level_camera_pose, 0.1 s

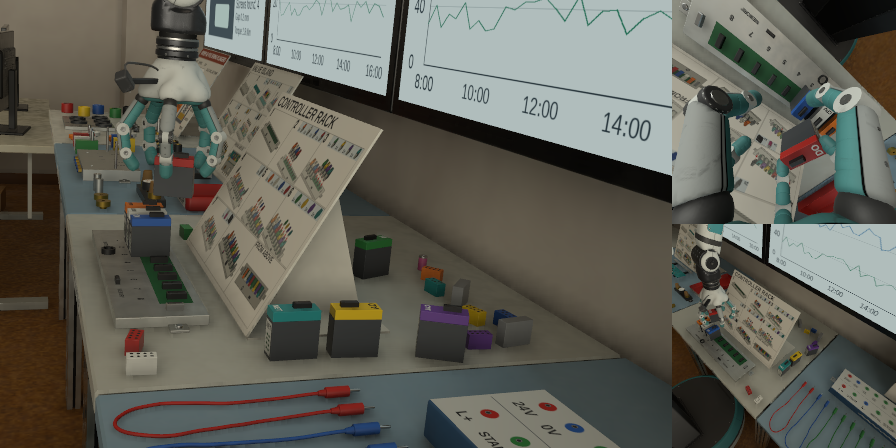R -222 214 1165, -1 100 0, -6 0 100, 93, tips 0 -53 146, 51 -17 146, 34 43 147, -34 43 147, -51 -16 147. Base. Camera 1160, 2 24 97, 100 -9 0
R445554541499600500494500600093t500500500i500500500m500500500r500500500l500500500 B500500500

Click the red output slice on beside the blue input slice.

R445559532500600498477502597078m478496496r522495496
